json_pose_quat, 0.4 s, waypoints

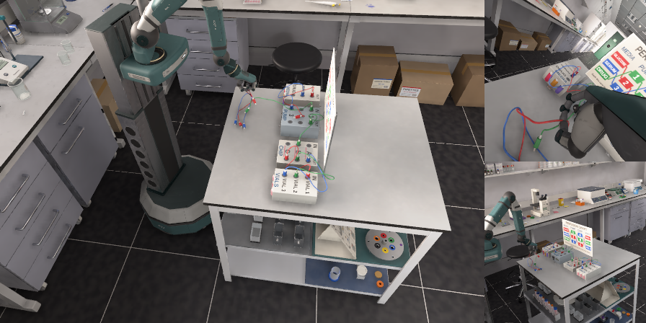R 442 181 125, 0 0 -100, 92 39 0, 0, tips 18 37 106, 23 48 107, 7 45 63. Base. Camera 1007 -1030 1173, -30 58 -76, 91 41 -5
{"arm": {"position": [0.442, 0.181, 0.125], "rotation": [0.000, 0.550, 0.835, 0.001], "gripper": 0.000, "thumb": [0.018, 0.037, 0.106], "index": [0.023, 0.048, 0.107], "middle": [0.007, 0.045, 0.063]}, "base": [0.000, 0.000, 0.000]}

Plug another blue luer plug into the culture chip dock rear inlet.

{"arm": {"gripper": 0.001, "thumb": [0.019, 0.042, 0.104], "index": [0.021, 0.044, 0.104], "middle": [0.007, 0.044, 0.063]}}
